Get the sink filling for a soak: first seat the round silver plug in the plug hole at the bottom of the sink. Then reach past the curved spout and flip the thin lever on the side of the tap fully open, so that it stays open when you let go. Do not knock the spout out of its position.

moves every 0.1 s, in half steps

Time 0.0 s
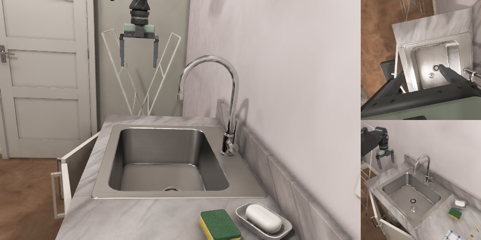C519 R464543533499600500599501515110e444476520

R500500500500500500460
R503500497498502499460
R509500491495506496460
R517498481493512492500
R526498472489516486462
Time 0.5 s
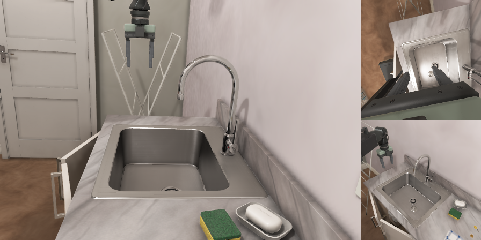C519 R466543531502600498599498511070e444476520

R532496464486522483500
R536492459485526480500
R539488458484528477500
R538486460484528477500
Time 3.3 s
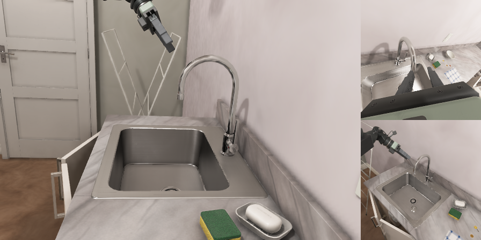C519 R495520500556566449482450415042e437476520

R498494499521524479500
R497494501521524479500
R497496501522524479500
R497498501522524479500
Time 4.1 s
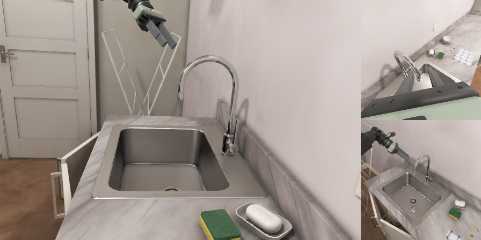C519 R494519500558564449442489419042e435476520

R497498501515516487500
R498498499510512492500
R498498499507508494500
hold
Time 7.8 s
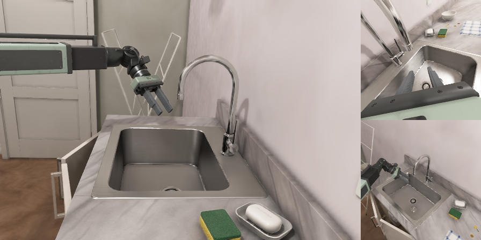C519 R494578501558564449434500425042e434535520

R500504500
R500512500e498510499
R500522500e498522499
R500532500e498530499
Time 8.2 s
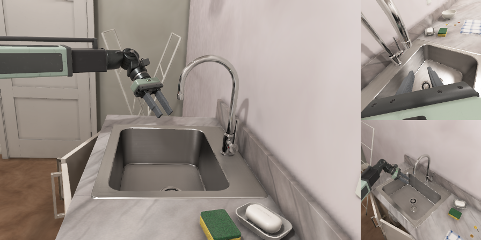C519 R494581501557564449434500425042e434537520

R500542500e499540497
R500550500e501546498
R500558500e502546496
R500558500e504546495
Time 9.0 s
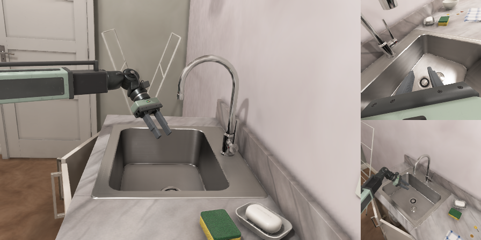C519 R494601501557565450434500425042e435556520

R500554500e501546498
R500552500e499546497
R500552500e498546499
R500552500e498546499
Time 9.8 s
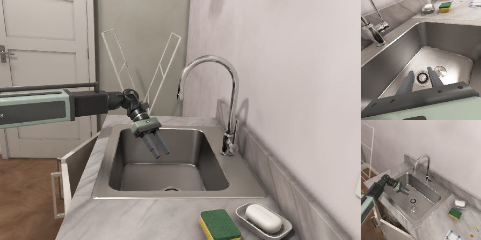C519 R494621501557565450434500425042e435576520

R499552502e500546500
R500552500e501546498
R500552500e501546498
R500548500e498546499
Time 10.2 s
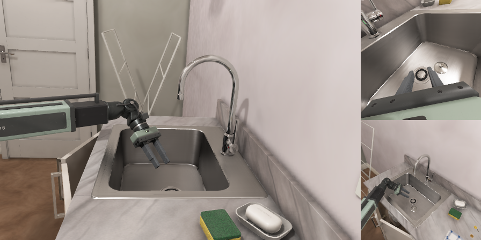C519 R494631501557565450434500425042e435586520

R500538500e495546502
R500528500e497532501
R500514500e498516499
hold
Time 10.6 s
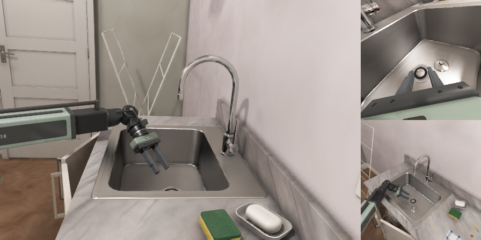C519 R494636501558564449434500425042e434593520

hold
R499502493501498503500
R497504483
R496508470502498505500
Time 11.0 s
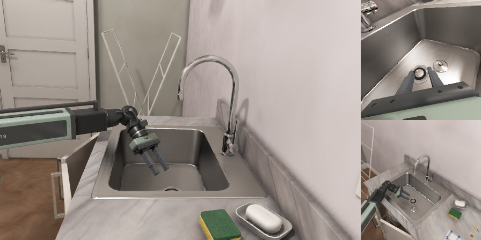C519 R493637498557565450435499424042e434593519

R495512456502496510500
R492520439503496512500
R489526427507496514500
R489536418512496518500
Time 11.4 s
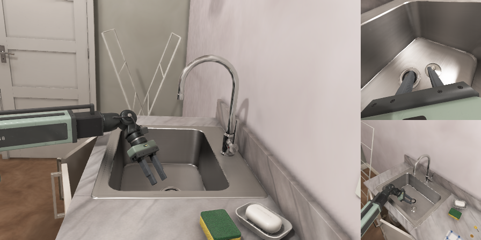C519 R492641485553572454437496422042e434593506

R490540419514498522500
R492542439519502522500
R493538466522504519500
R496530485519506515500
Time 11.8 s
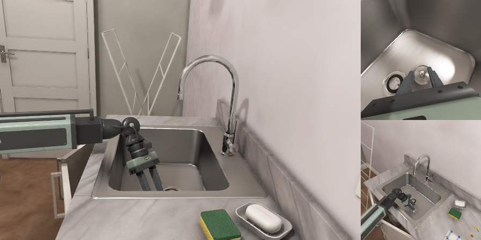C519 R490649474541584465437498422042e439593490

R498522495515508511500
R500516500510506507500
R499510502506504505500
R500504500
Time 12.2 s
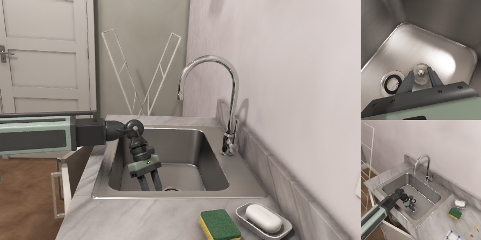C519 R490652474535588469434500425042e443593487

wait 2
R500500500500500500460
R500500500500500500460
R500500500500500500460
hold
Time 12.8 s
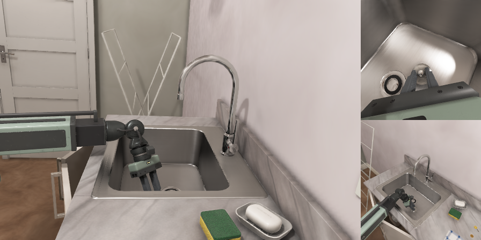C519 R490652474535588469434500425019e443593487

R500500500500500500473
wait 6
R500496500496498498500
R501490503494494495500
R507484510490488493500
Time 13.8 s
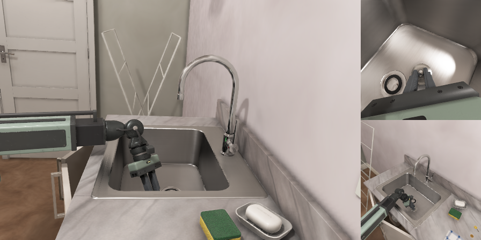C519 R490652474537587468435499424019e442593487

R512480516486482492500
R518480528486476492500
R526482536489470491500
R530484544493466492500
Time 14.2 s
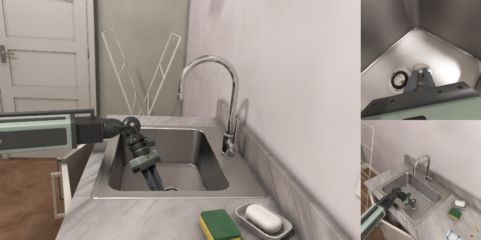C519 R494648479548582467449495414019e439593492

R531488549495464496500
R534494552499464497500
R535500553503466499500
R531510547507472503500
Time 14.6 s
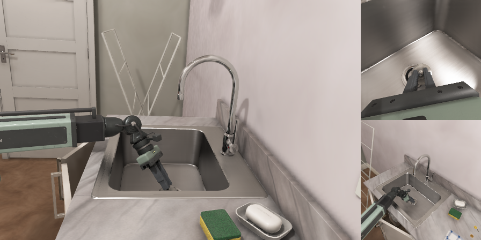C519 R501647490556580479472495404019e440593494

R523516537510480507500
R514518522509490509500
R505514509507498510500
R499510502
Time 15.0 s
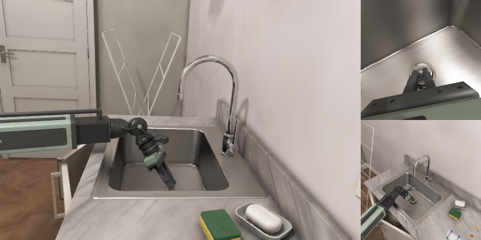C519 R504650495553584489481500402019e445593493

R498506499502502505500
hold
R500500500
hold
hold
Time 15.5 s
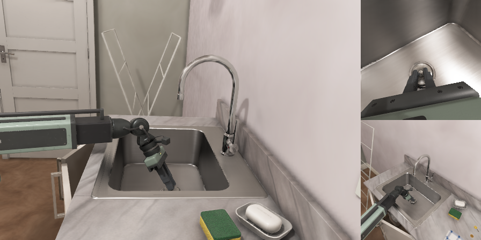C519 R504651495551585489480500402019e447593493

R500504500501500503500
R500508500501498507500
R500510500502498510500
R500508500503500508500
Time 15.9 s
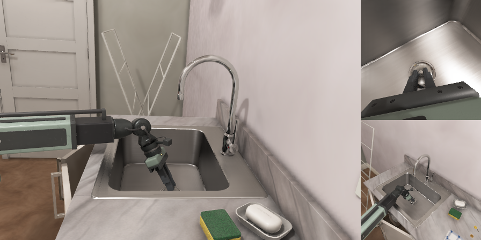C519 R504652496547587491481500402019e449593493

R500506500501500507500
R500506500501500507500
hold
hold
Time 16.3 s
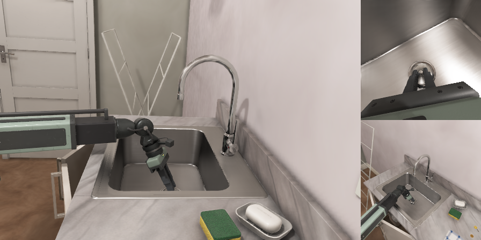C519 R504652496545589491481500402019e451593493

R500502500500500500500
R500502500498500499523
R500500500
hold
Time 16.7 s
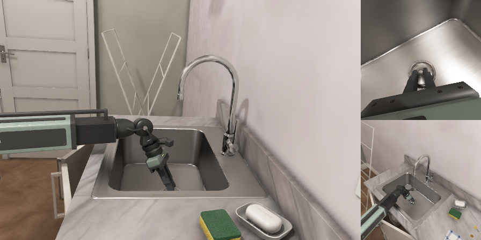C519 R504653495545589491481500402030e450593493

hold
hold
hold
R500498500501498498500
R502496501498498495500
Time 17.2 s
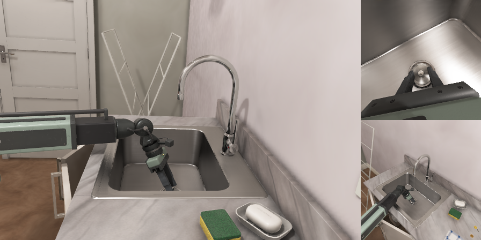C519 R504652496546589491481500402042e450593493

R501490498497496492500
R502482501492492488500
R503474499490486482500
R505470498486480478500
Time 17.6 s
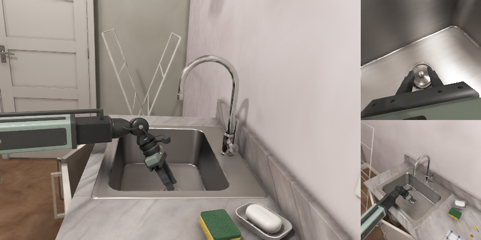C519 R505649495554584490487497401042e445593493

R507466494486476478500
R512466492486474478500
R516466488486472478500
R523466482487470481500
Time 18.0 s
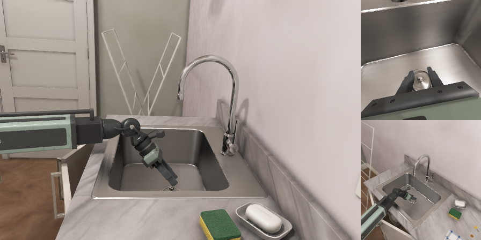C519 R507643494567574493504487401042e438593489

R530468476491470481500
R541468468497470481500
R550466457505470480500
R560466450514476484500
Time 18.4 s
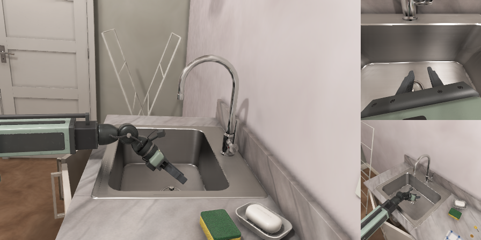C519 R515636487577564508524483404042e440593476

R562470449523480488492
R556474453523484493500
R547478458520488494500
R535484472515490496500
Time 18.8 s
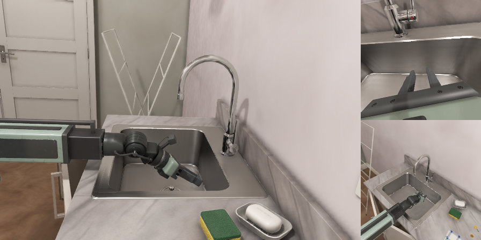C519 R527631477578556526534496406034e450593457

R523492482510494498500
R510494492
hold
hold
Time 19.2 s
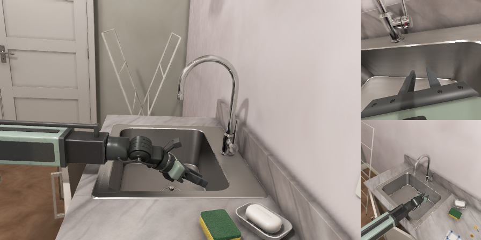C519 R530630475578554531537500407034e453593453

hold
hold
R500494500e503492499
R500484500e503482499
R500472500e503470499
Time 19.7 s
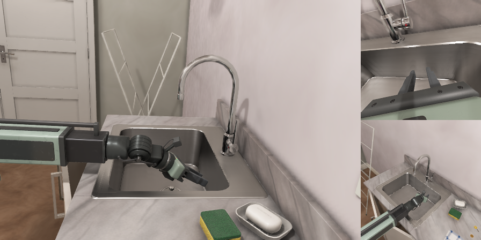C519 R530628475578554531537500407034e453592453

R500462500e501462498
R500452500e499458497
R500442500e497454497
R500442500e497454497
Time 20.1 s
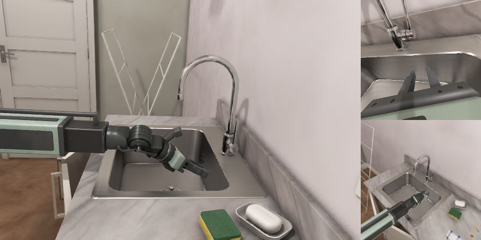C519 R530619475579553531537500407034e453583453

R500444500e499454497
R500446500e499454497
R500448500e501454498
R500450500e501454498
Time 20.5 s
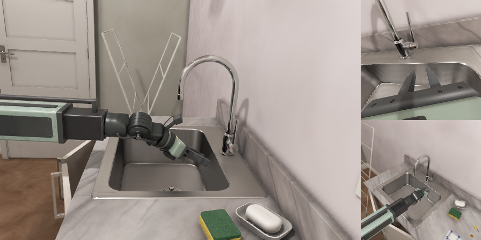C519 R530608475579553531537500407034e452573453

R502448501e501454498
R502448501e501454498
R499450502e500454500
R499448502e498454499
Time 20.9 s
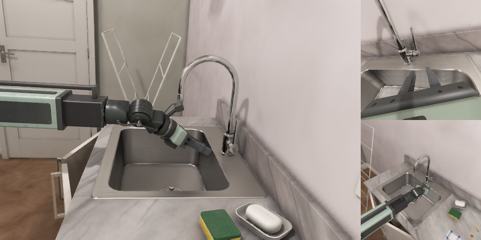C519 R531599475579553531537500407034e452563453

R500448500e499454497
R500448500e499454497
R500450500e499454497
R500450500e501454498
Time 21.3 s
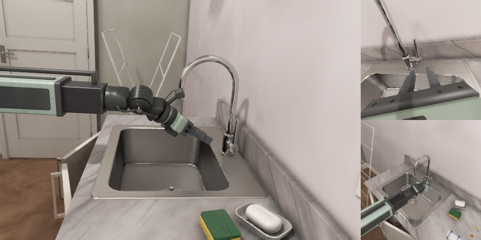C519 R530589475579553531537500407034e452553453

R500452500e501454498
R500460500e504454500
R500470500e504466500
R500484500e503482499
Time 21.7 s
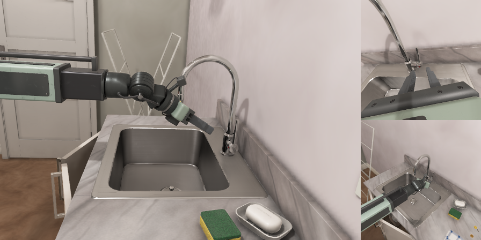C519 R531580475578554531537500407034e453544453

hold
hold
hold
hold
R507500503
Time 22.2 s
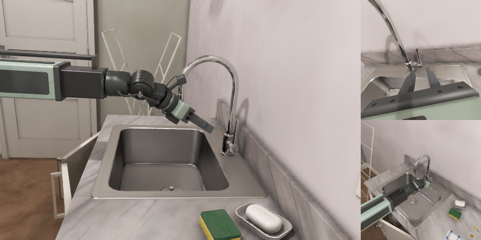C519 R530580475578554531537500407034e453543453

R515500507
R527500512
R540500518
R556500523502502501500
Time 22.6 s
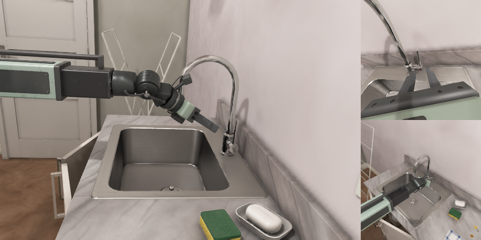C519 R536580477578554531537500407034e458543455

R567498528
R572498530
R571498527
R560498523
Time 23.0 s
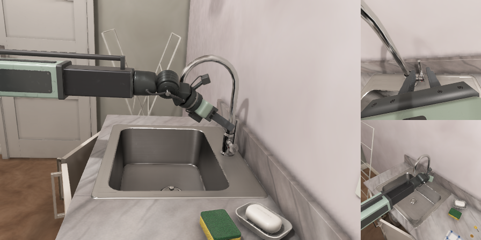C519 R550580483578554531536501407034e473543460

R548498519499500497500
R531498514
R520498509
R510498502
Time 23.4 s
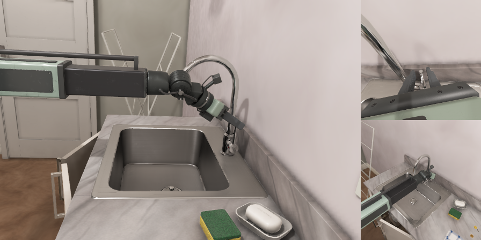C519 R558580486579554530536500407034e480543463

hold
hold
R500500500500500500475
hold
hold
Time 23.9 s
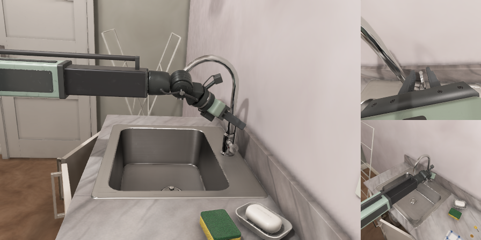C519 R558580486579554530536500407025e481543463

hold
R497500503
R493500501
R484500502497500501495
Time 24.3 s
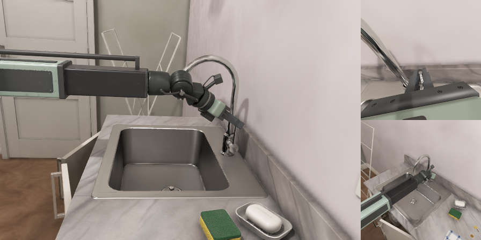C519 R558580486579554531536501407013e480543463

R470504499497498501504
R455508497494498504500
R446516498492498507500
R440526497492500512507
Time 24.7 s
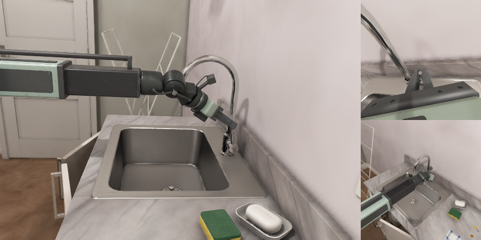C519 R551581485578555530536500407012e474543462

R444532497493500516505
R452534498496500518500
R467530500497498516506
R479522504499498513504
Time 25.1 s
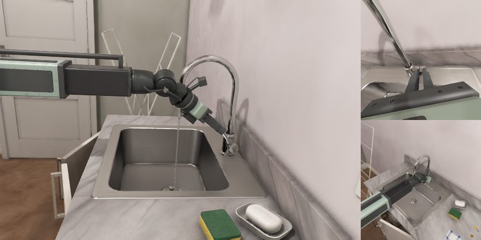C519 R543586484573563526535499406013e469543463

R488516503
hold
hold
R495508506502496505500
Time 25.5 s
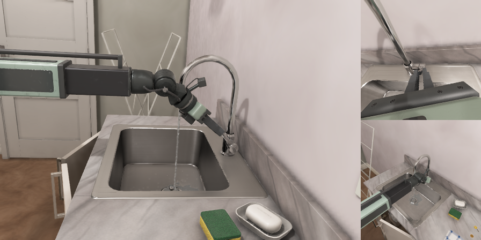C519 R542587484572564526535499406013e469543464

R495508506
hold
hold
hold
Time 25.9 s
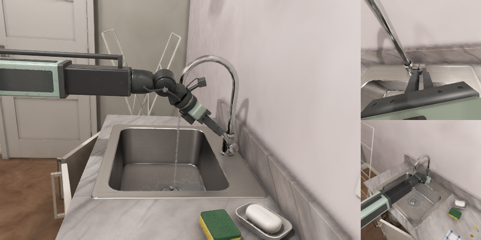C519 R542587484572564526535499406013e469543464

R496506505501498503500
R498502504501498503521
R498502504502498501500
hold
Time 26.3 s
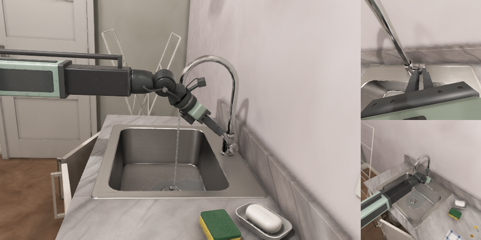C519 R542587484572564525534498406013e468544464

R498502504501498503500
hold
hold
R498498499
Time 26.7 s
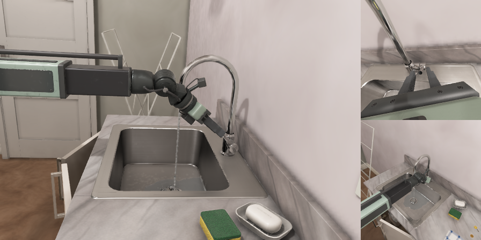C519 R542587484572565526535499406034e468543464

R494492499500498496500
R485482495500498491500
R467468485503498484500
R451460472505498480500
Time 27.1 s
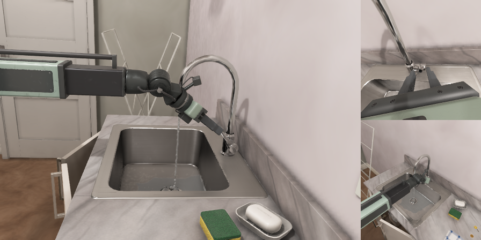C519 R538584483575560527536497407034e463543462

R451464452506500483500
R463476440507502490500
R483488444508502497500
R495496463504502500500
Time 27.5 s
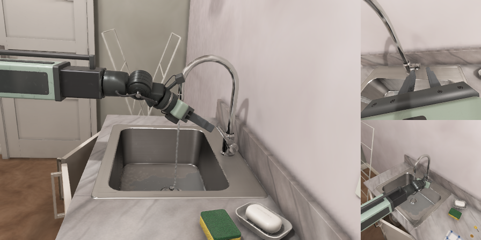C519 R531578472580552530535499406034e452543451

R499500482502502501500
R501500494
hold
hold
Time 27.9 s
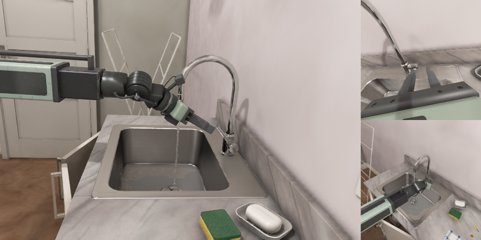C519 R531578469580552529534500406034e452543449

hold
hold
hold
hold
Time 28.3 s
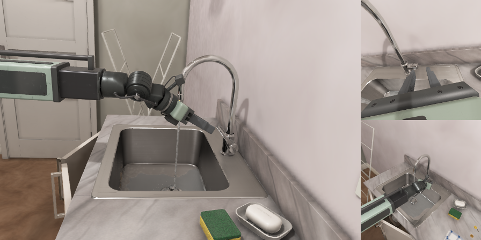C519 R531578469580552529534500406034e452543449

hold
hold
hold
hold
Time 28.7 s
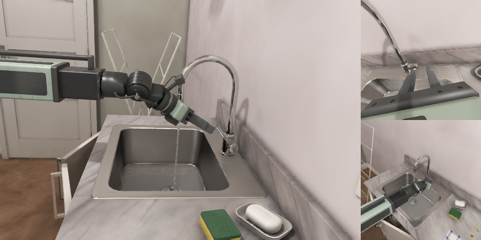C519 R531578469580552529534500406034e452543449

hold
hold
hold
hold
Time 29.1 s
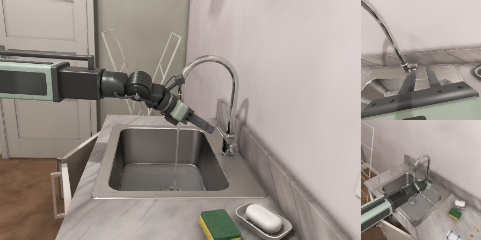C519 R531578469580552529534500406034e452543449

hold
